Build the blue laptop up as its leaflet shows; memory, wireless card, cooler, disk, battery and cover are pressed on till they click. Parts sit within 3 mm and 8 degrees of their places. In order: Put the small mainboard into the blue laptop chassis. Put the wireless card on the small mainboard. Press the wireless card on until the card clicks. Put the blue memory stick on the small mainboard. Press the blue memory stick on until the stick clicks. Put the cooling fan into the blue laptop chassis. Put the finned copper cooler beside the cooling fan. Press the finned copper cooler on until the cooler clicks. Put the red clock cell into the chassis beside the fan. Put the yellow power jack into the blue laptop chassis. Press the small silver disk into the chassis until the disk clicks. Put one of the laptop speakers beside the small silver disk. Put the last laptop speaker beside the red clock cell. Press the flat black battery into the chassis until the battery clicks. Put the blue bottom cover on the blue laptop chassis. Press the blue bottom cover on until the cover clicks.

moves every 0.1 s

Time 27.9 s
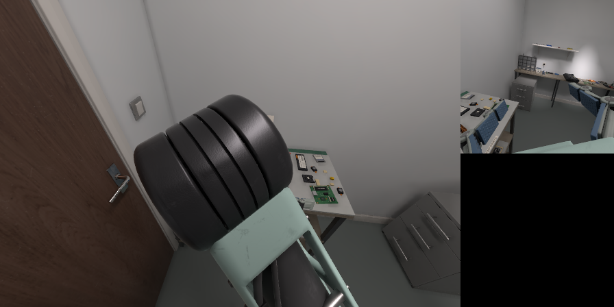C541 R552602329599516499506460409138e498524275 E531541

hold
B502502504
B507507514
B514515527
B520522539
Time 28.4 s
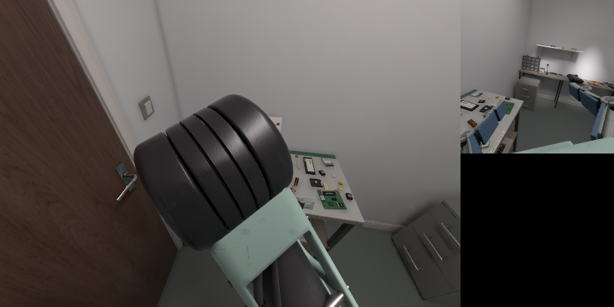C541 R552602329599516499506460409138e499524274 E531541

B524527549
B528532558
B530535562
B531536563
B529533560
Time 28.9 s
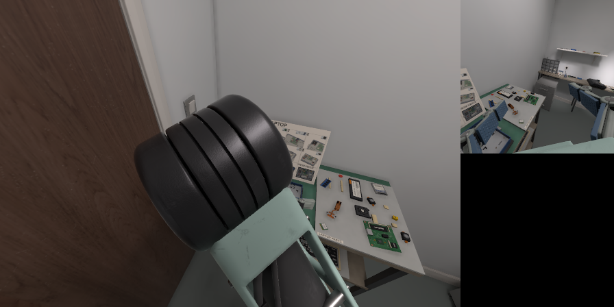C541 R552602329599516499506460409138e499524273 E531541

B526530554
B522525546
B518520537
B512512523
B505505510
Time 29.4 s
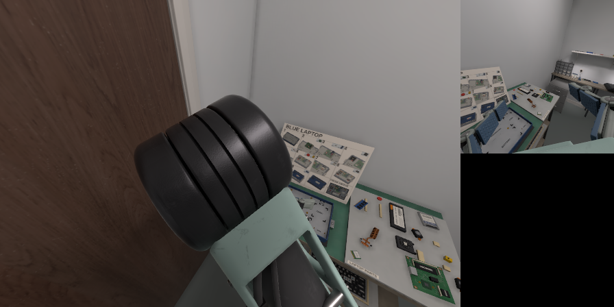C541 R552602329599516499506460409138e498524275 E531541

hold
hold
hold
hold
E499500
E483501
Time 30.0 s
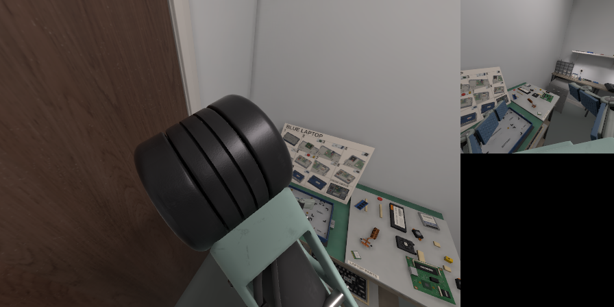C541 R552602329599516499506460409138e498524275 E531541

E455503
E424505
E405507
E407507
E431505
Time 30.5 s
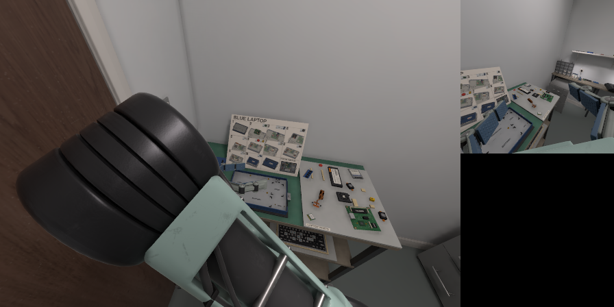C542 R513602341593516534538460417138e482523271 E510543

hold
hold
hold
hold
hold
hold
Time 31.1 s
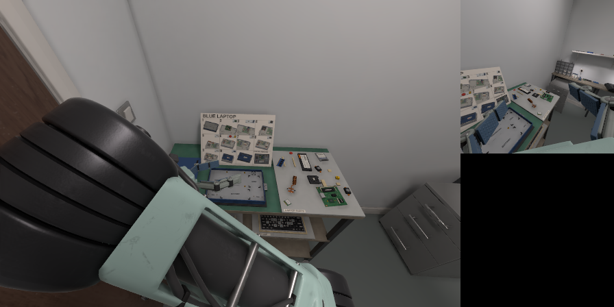C543 R498601342587516547549460423138e476523268 E502543

R502501500500500500460
R513505502500498502460
R526511505499495504460
R538515508498492506460
R545519510498490507460
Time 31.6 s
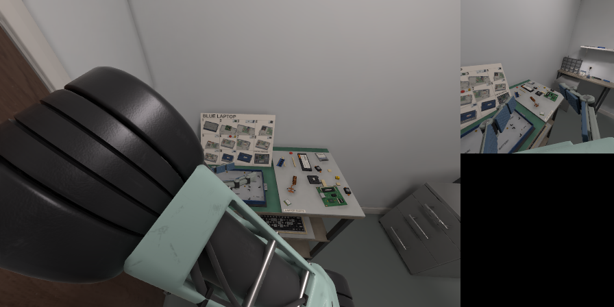C543 R511607345581522554558462428098e482519269 E502543

R545520512498490507460
R542522517497490508460
R529522529497490508460
R517520541497490507471e502502516
R516518547497491506500e500505520
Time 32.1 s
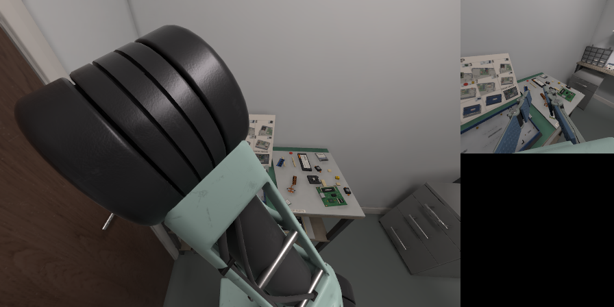C543 R528618360567535566575468442032e489515274 E502543

R522517546497491506500e502505524
R529515542497492506500e505505526
R534514539497492505500e508505529
R539512535498492504500
R543511529498493504500
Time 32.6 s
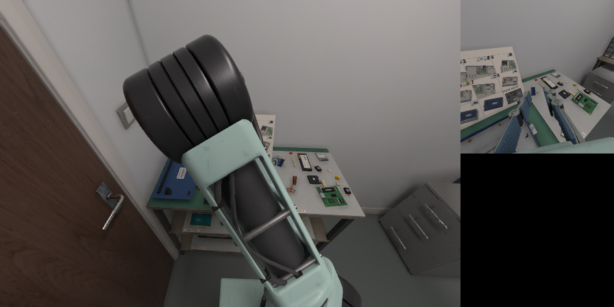C543 R546626381554544572584472454032e492518289 E502543

R547511522498494504500
R550511517498494504500
R551511511498494504500
R549510506498494504500
R534507501498495502500
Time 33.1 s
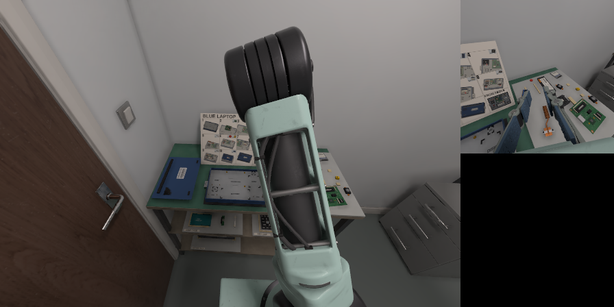C543 R572632387544550575590476464032e512518306 E502543

R521504499499497501500e532497507
R512504498499498501500e538494501
R513503498e546492498
R513503498499499501500e551493496
R512502498500498501500e554495492
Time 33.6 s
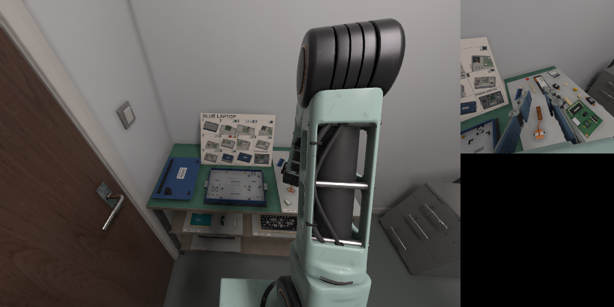C543 R578634386541552575591476467032e534516307 E502543

R512503497500498502500e555498490
R513503497499498502500e554500487
R513504496e557503484
R512504495499498501500e556507481
R511504494499497501500e555509478
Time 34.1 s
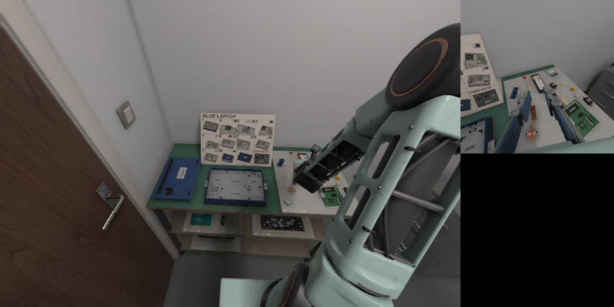C543 R585636384538553575592477469032e564516300 E502543

R511503494500498502500e554512476
R511503495500498502500e551515474
R511502495e546517473
R512503494500498501500e542518472
R512504493499498501500e540520470
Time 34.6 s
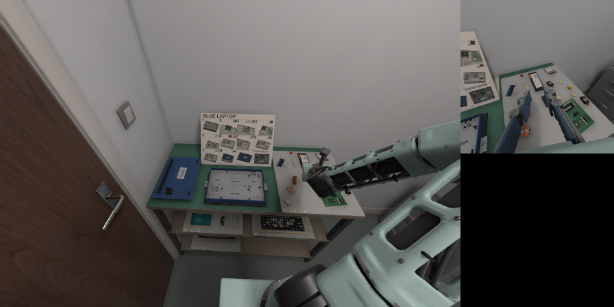C543 R592637381534555576594479473032e589524286 E502543

R515507488499496502500e548530457
R519510482498495503500e553538442
R522510477498494504500e545540436
R520514471497492504500e531535434
R518521463495490505500e518530433
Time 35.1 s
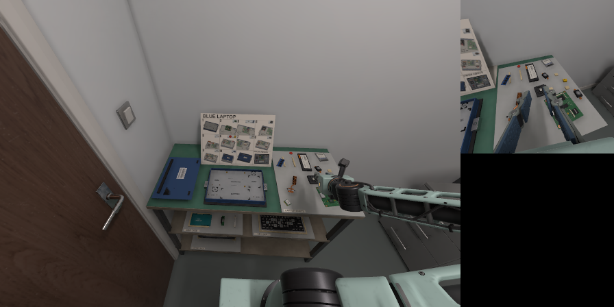C543 R601643371524560576597483483032e612542258 E502543

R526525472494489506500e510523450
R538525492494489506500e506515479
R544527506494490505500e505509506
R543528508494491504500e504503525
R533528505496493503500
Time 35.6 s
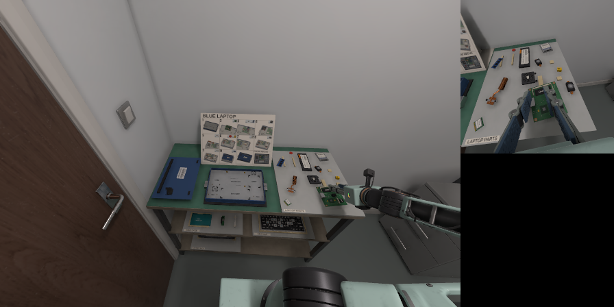C543 R623658366502570571600492505032e616550250 E502543

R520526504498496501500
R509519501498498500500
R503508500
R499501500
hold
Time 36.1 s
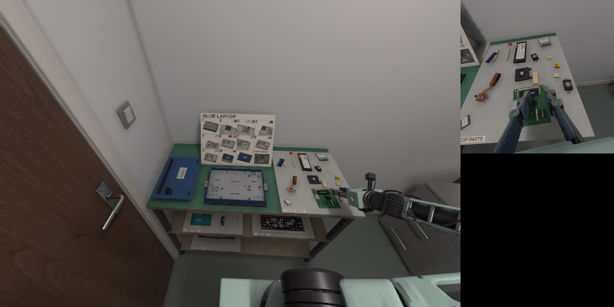C543 R627664367499571570599493508032e618553255 E502543

hold
hold
R492499497499502501500
R483498493499504503500
R474501489498506504500
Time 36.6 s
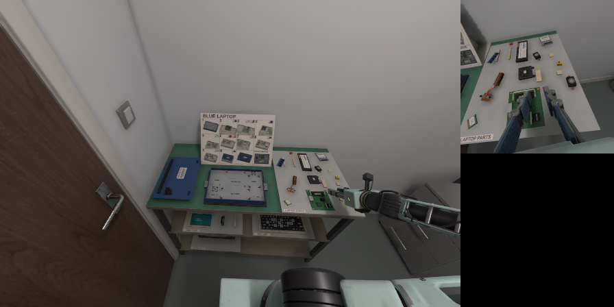C543 R622664365501572569600496504032e618553254 E502543

R471506487497507504500
R477512491498505503500e507519486
R490516496499502502500e508522492
R497512499e505514498
R500504500500500500500e501503500
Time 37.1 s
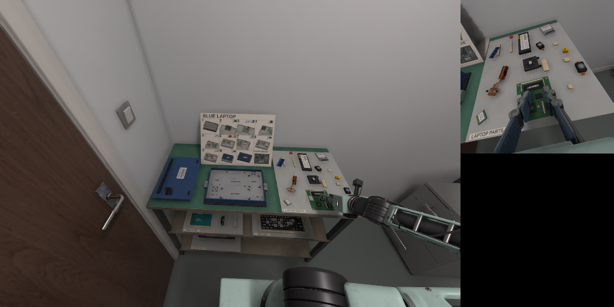C543 R614670362502574567600500497032e620560248 E502543

hold
hold
R499509504
R499518508501500500500
R499517507
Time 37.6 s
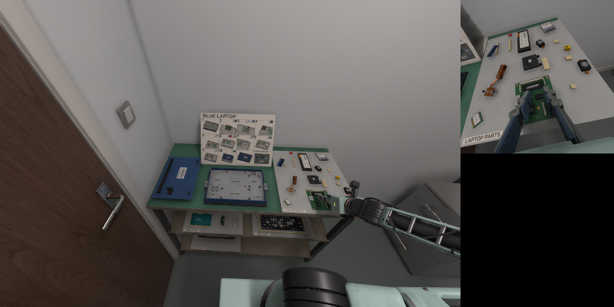C543 R614674363502574568600500497032e622565249 E502543

R500511504
R499506502
hold
hold
R500499500500500500479
hold
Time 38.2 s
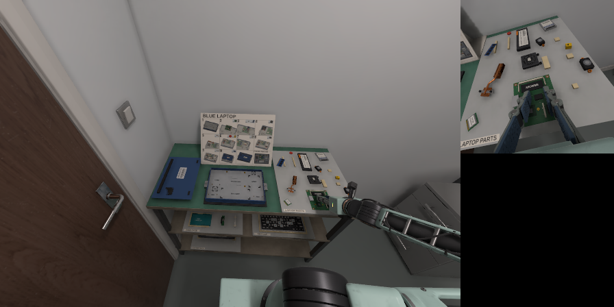C543 R614676364502574568600500497032e623569250 E502543

hold
hold
hold
hold
hold
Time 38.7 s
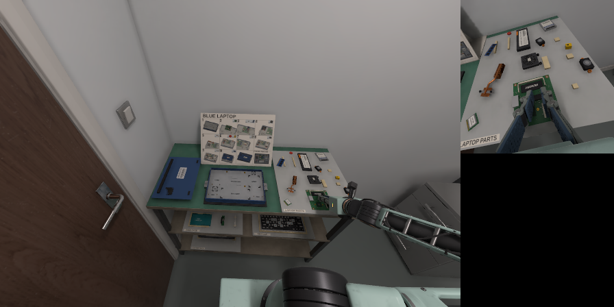C543 R614676364502574568600500497019e623569250 E502543

hold
hold
hold
R500493500
R499485501
R494473502500503500500
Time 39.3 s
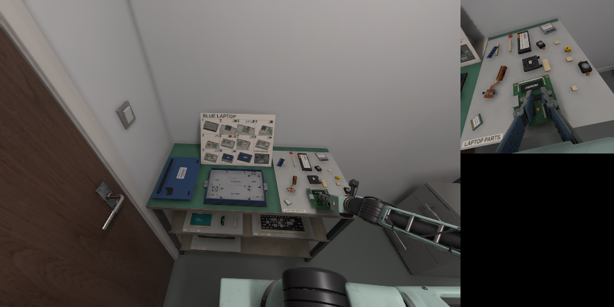C543 R613672364502574568600500497019e622565250 E502543

R486465504500506500500
R474469508500511499500
R463479512500515500500
R458489513500518500500
R457495513500518500500e509531542
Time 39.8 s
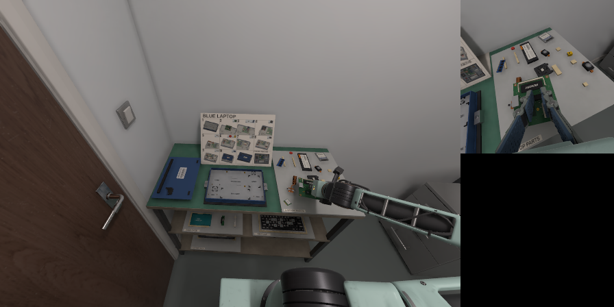C543 R596660369520574564596499471019e622565256 E502543

R458499512501518500500
R458500512500518500500
R458500512500518500500e487521573
R458500512500518500500e478522575
R459500512500518499500e470521575
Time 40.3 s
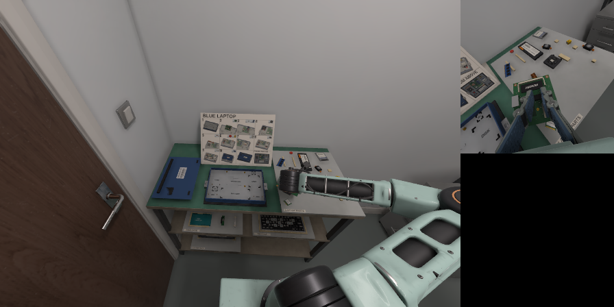C543 R572660376539574555581500441019e618579291 E502543

R459500513500518499500e464519571
R458500513500518500500e454510567
R459500511500518500500e447491561
R458499511500518500500e440478555
R458500511500518500500e437476546
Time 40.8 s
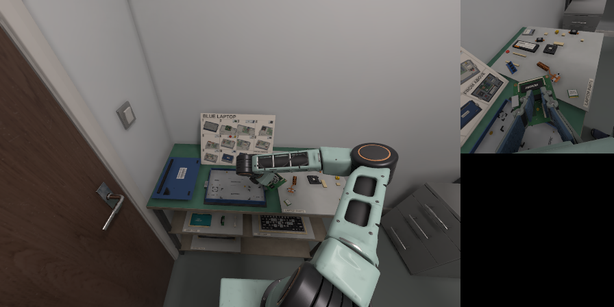C543 R550660382556574537556500417019e592579326 E502543

R457499512500518500500e433477539
R457499512500517500500e432480531
R456499512501517501500e431482524
R456500512501518501500e431486518
R457500512501518501500e436495513
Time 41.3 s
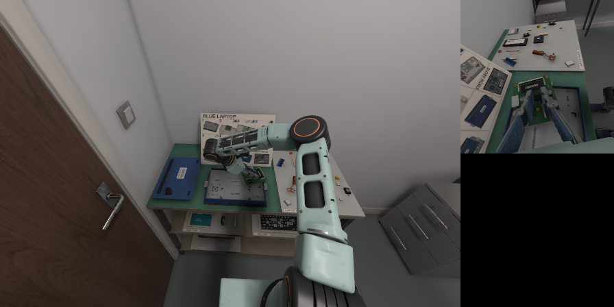C543 R526660388566574516524499403019e554569343 E502543

R457501512501517501500e439503509
R458504512501517500500e439510505
R459509512501516500500e440520503
R470516509501511500500
R484520505501506500500
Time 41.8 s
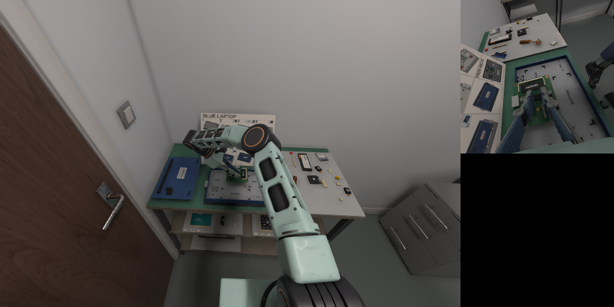C543 R506666394567574497496499400019e523577345 E502543

R495514502
hold
hold
hold
R499507500500501501500
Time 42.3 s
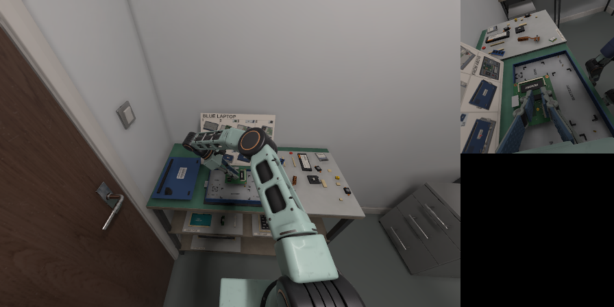C543 R505668394567574497495500400019e521581345 E502543

R498513499
R499513499
R500509499
R500507500
R500506500
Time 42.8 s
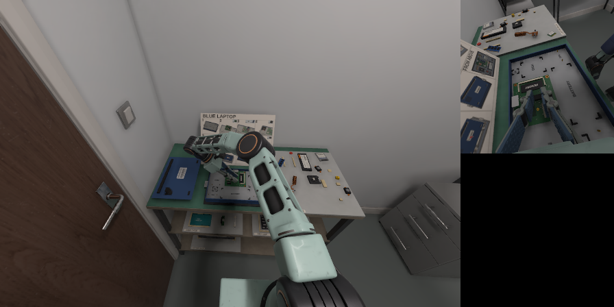C543 R505674394567575496494500400019e519584345 E502543

R500503500
hold
hold
R500501500500500500511
R500500500
hold
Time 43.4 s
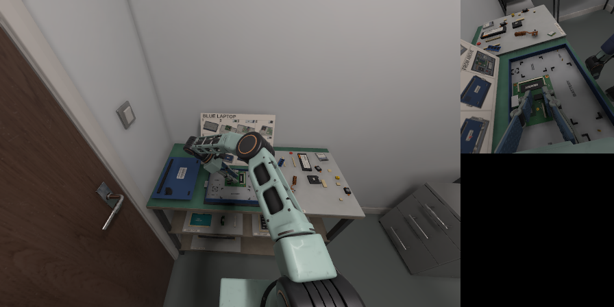C543 R505674394567575496494500400030e519584345 E502543

hold
hold
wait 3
R500493500
R501485500500499500500
R507476497500494500500e517477500
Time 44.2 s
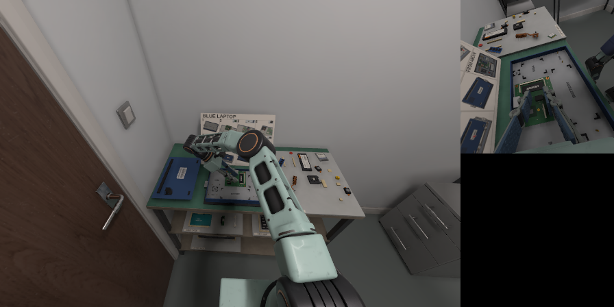C543 R505672394567574497495500400030e520582345 E502543

R513473494500489500500e527468499
R517480492500486500500e530468497
R520489490499484500505
R521497490499482500500
R521499490499482500500
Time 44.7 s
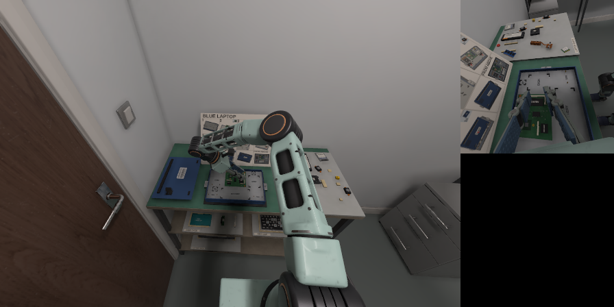C543 R513662390565575513519501402033e536565343 E502543

R520500489499483500500
R520500490500483500500e528481491
R521501489500482500500e528483490
R521500489499482500500e527482488
R521500489499482500500e527481486
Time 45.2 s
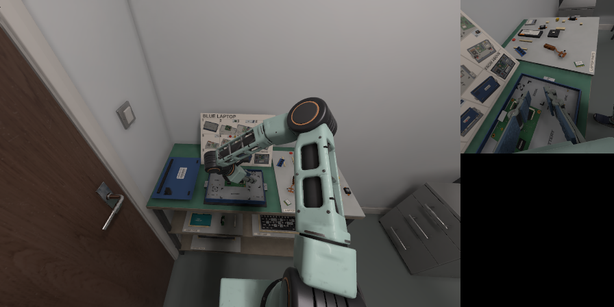C543 R526662383556574537555501416035e551554338 E502543

R521500490499482500500e526483485
R521500490499482500500
R520500489500482500500
R520500489500483500500
R521500490500482500500
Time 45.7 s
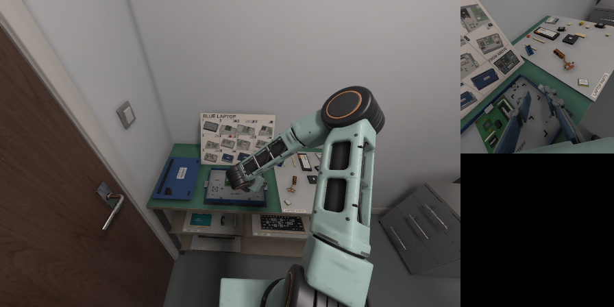C543 R537662378540574554580500440035e565544328 E502543

R521500492499482500500e530487476
R519501495499482500500
R520501502500482501500
R521500508500482501500
R524499508500482500500
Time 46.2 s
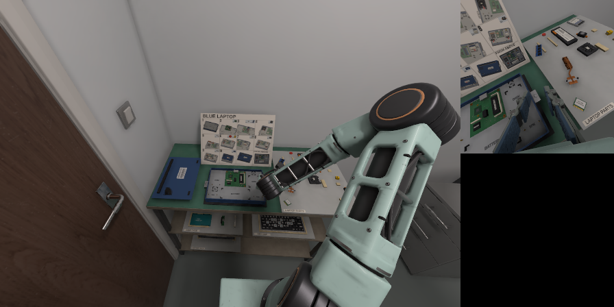C543 R547662377522574563594500467035e581538314 E502543

R526500502500482500500e532496465
R527500494500481500500e542503457
R526501487500482501500e552514447
R523501482500482501500e557525436
R521500478501482500500e550528430
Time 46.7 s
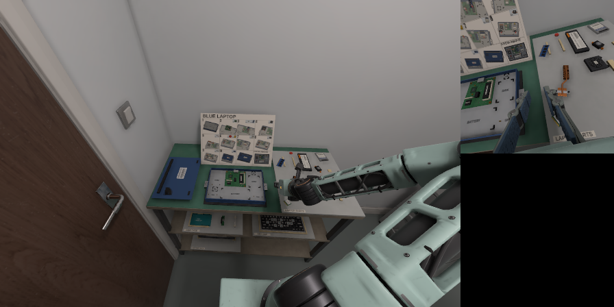C543 R562663373497575566600500505035e605542289 E502543

R516499474501482500500e535522434
R512500471501482501500e521514442
R513504475500481501500e511508456
R515510482500482500500e506507474
R512517490500487500500e507513489
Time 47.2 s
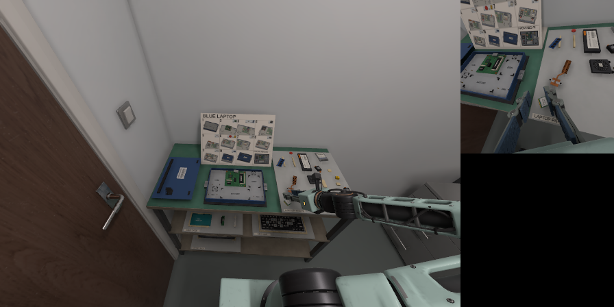C543 R570664360474574562592500538035e616549262 E502543

R508521494500493500500
R504515498500497500500
hold
hold
hold
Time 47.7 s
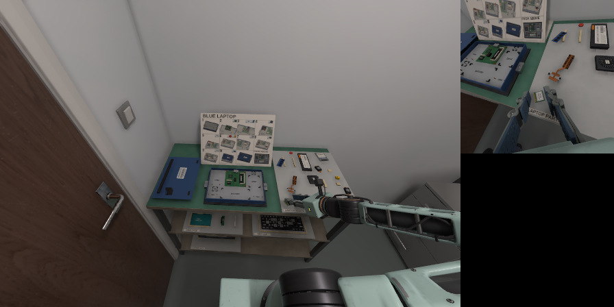C543 R573670359470574560590500545035e618554261 E502543

R498509503
R497518507
R497518507
R498512505500499499500e505514506
R499505502e502507502
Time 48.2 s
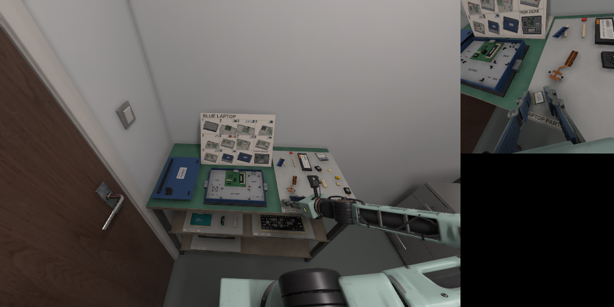C543 R571677361470574560589500545035e621562265 E502543

hold
R500500500
R500500500500500500480
hold
hold
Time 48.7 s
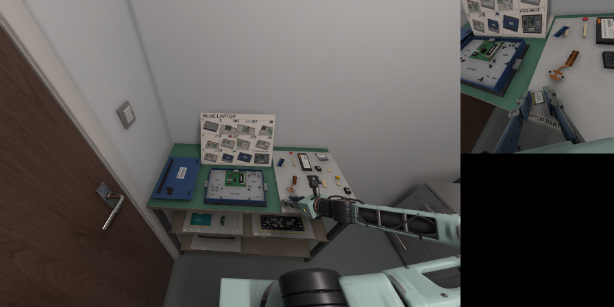C543 R571677362470574560589499545032e621562265 E502543

hold
hold
hold
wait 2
R500492500
R500483500500501500500
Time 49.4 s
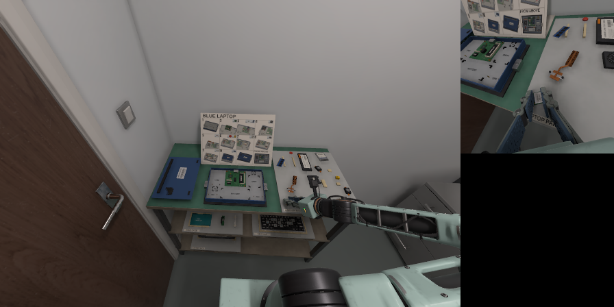C543 R571676361470574560589499545019e620561265 E502543

R496470502500504500500e492477493
R492462505500507500500e492478488
R487468509500511500500e499495491
R484480515500516500500e508518500
R485490523500518500500e513535513
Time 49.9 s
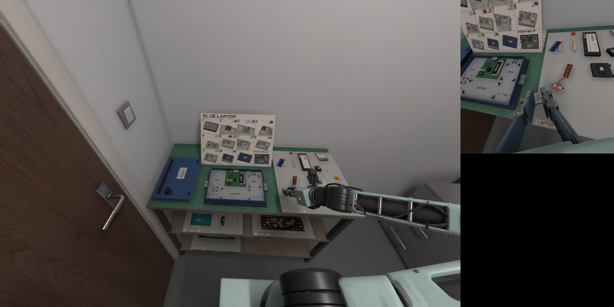C543 R566661366481575564596499529019e619556262 E502543

R485496528501519500500e510540530
R481500528501519500500e505538544
R477500524501519500500e498534552
R473500516500519500500e488524559
R471500510500518499500e480515562
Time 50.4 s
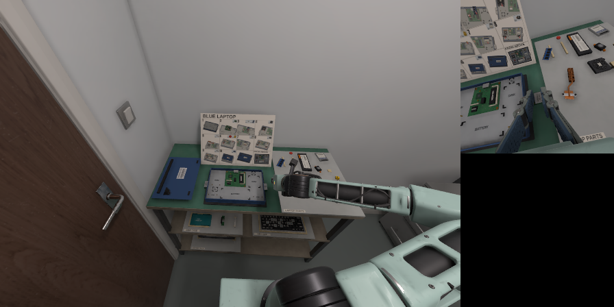C543 R556660378502575566600500497019e619574287 E502543

R471500503501518499500
R471500496501519499500
R475500489500519499500
R478500486500519499500e466518547
R479500493500519500500e462514544
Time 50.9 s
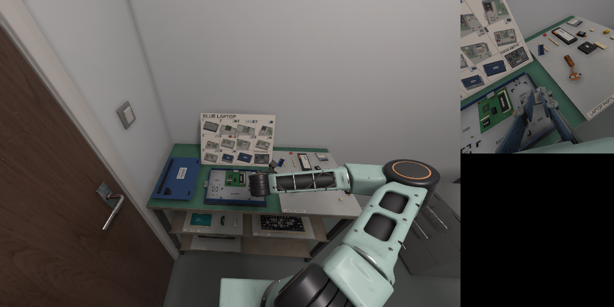C543 R540660375527574561592500460019e604582315 E502543

R479500502500519500500e454497544
R478500507499519499500e447484542
R477500508499519499500e447480536
R477500509500519500500e448482529
R478499508501518500500e451482522
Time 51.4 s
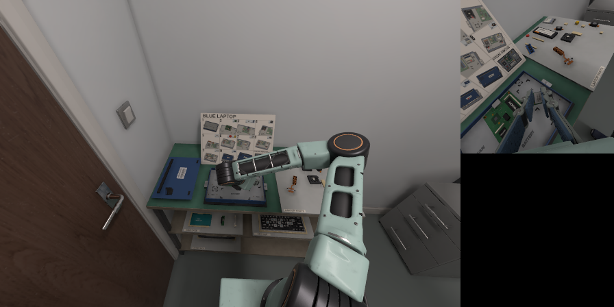C543 R527660378547574547572499430019e576576336 E502543

R478500508500518500500e450483518
R477500508500518500500e452485514
R476499509500519501500e451487511
R476500508500519501500e451490508
R477500508500518500500e452492505
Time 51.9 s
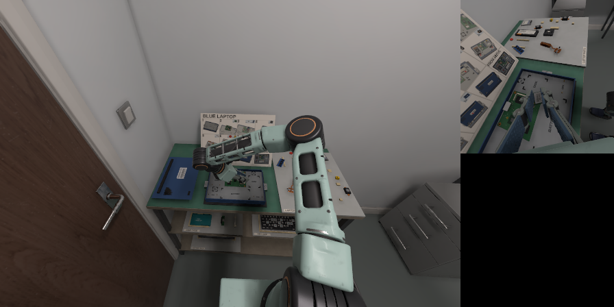C543 R515660382561574528542499409019e549569344 E502543

R477500508501518500500e453492502
R477499508501518500500e455495500
R477500508501518500500e457506501
R476504509500518500500e459512499
R478510508500517501500e463518499
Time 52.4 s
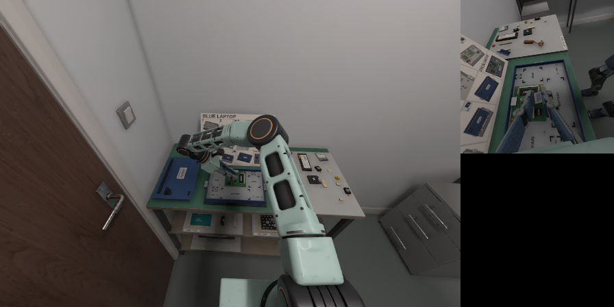C543 R502660386567574505508499400019e524571344 E502543

R483516506501512500500e474523499
R491521504501507500500
R496516502501503500500
hold
hold
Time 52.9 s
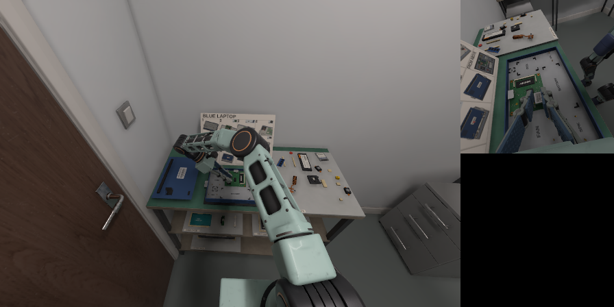C543 R497668388567574496495500400019e515579344 E502543

hold
R501505500
R501510500
R500510500
R500507500500500501500
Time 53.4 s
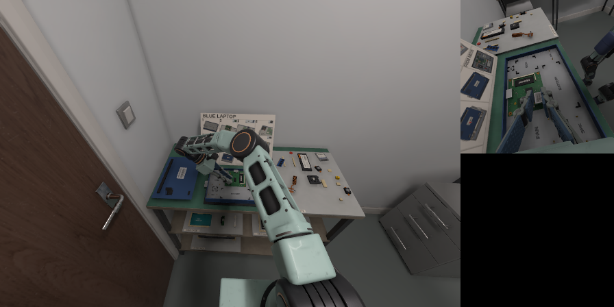C543 R497670388567574496495500400019e514581344 E502543

R500506500
R500506500
R500504500
hold
hold
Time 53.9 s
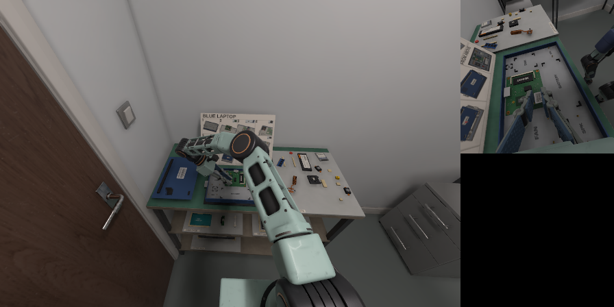C543 R497673388566575496495500400019e514582344 E502543

R500500500500500500510
R500500500500500500504
hold
hold
hold
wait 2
